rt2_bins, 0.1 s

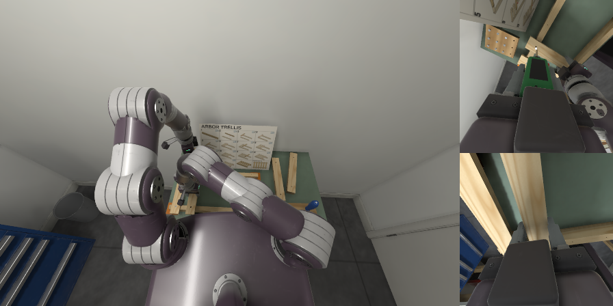R 316 199 61, 0 0 -100, -5 -100 0, 44. L 452 192 241, 0 0 -100, -96 -29 0, 46. Base. Camera 15 2 904, 56 0 -83, 0 -100 0

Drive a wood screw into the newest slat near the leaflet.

0 128 128 128 128 128 128 162 128 128 133 128 128 128 156 128 128 128
